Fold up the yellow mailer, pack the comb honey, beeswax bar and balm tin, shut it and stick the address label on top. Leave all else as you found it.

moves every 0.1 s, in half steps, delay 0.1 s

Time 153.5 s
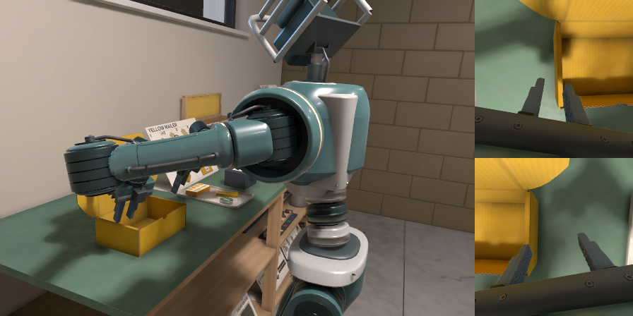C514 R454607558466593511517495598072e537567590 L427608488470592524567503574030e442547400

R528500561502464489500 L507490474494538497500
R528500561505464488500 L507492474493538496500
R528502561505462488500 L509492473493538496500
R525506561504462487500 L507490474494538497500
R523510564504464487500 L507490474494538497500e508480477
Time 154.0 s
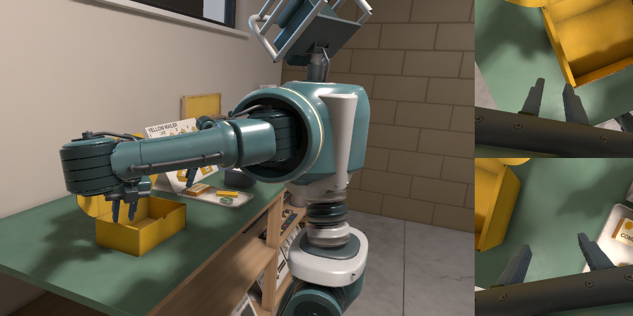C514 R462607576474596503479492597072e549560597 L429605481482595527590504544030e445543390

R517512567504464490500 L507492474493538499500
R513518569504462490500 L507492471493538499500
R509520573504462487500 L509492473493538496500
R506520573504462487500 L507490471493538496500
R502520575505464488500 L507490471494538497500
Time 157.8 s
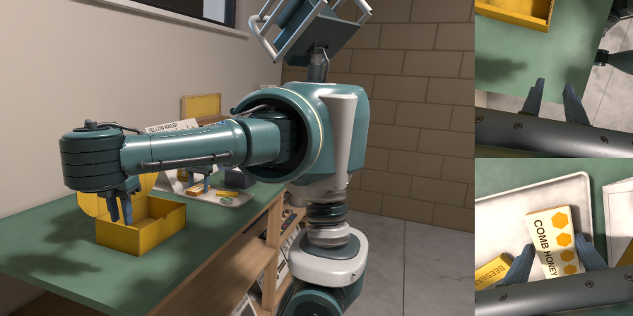C514 R466633625500600500411500545058e530562589 L434598462508598516590500457030e450538380

R500500500500500500460
R500500500500500500490
R500500500500500500490
R500500500500500500490
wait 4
R499462499e509478514
R500426492500502500500
R500414465500512500500
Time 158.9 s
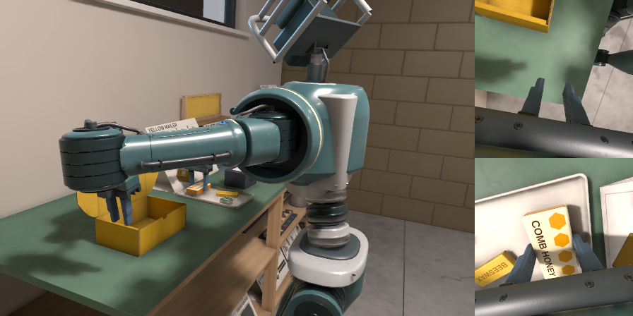C514 R466629624500600500411500545055e531561590 L434599462508598516590499457030e450538380

R503432429500522500500
R502452404499530501500
R502464391499536501500
R502472385497538500500
R498474384499538499500e500500500
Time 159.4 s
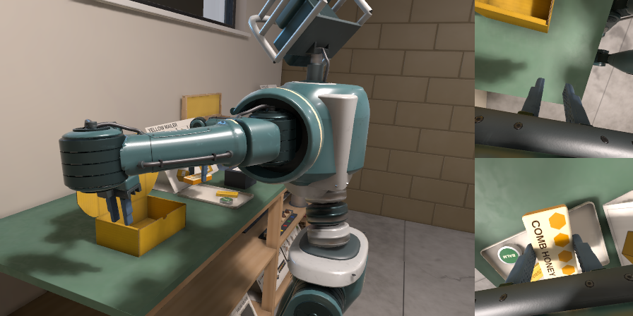C514 R466614604500600501424499565055e541557596 L434598462508598516590499457030e450538380

R488478386499540499500
R480480386500540500500
R473486388499540501500
R470488391499540501500
R467490394499540501500
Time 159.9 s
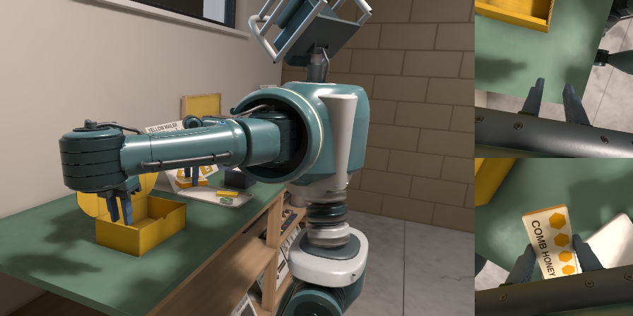C514 R462609572500600500454500589055e534560592 L434598462508598516590499457030e450538380

R464490394500540500500
R460494396500540500500
R455496399500540500500e431508451
R453498400499540501500
R452498402500540503500
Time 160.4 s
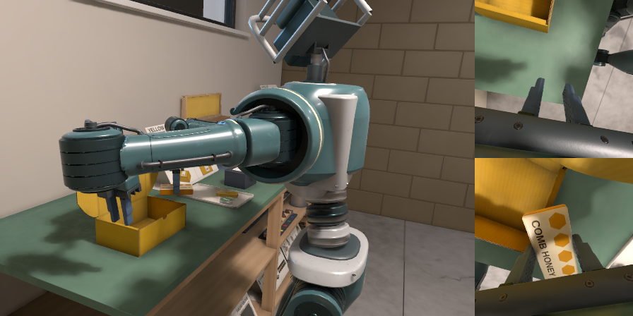C514 R452608548501600500485500599055e520563583 L434599462508598516590500457030e450538380

R448500403500540503500
R442498406501540501500
R434498409500540500500
R430498411500540503500
R430506414500538503500
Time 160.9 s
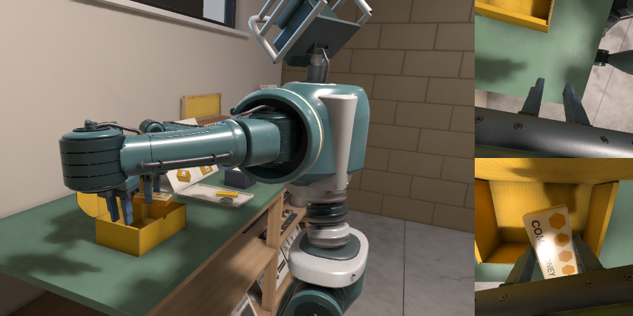C514 R437608523501600500521500598055e502564563 L434598462508598516590500457030e450538380

R436518422500536503500
R455550448500524503500
R478580474500512503500e495518455
R494596495e505526474
R499588501
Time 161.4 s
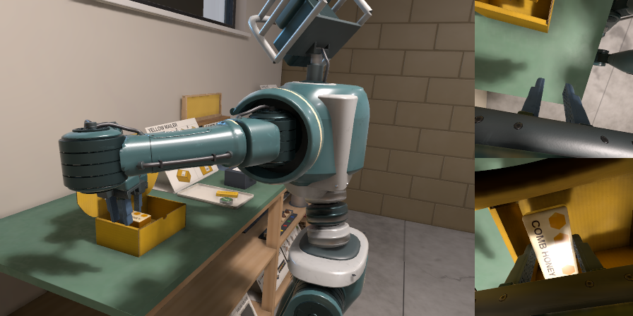C514 R426622508500600500543500590055e494565540 L434598462508598516590500457030e450538380

R500570503
R499550501
R500526500
hold
hold
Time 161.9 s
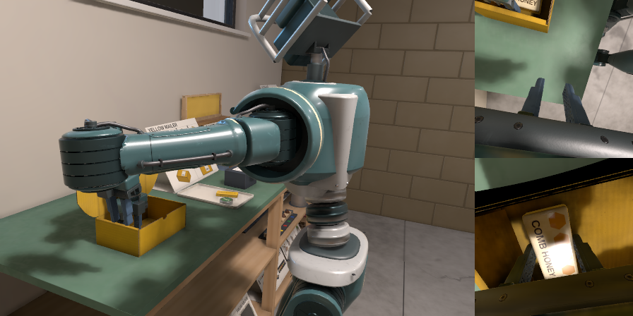C514 R426633508500600499543501590055e495568537 L434598462508598516590500457030e450538380

hold
R501502501500500500510
R501494501500500500508
R500458500
R497416500
R502394504
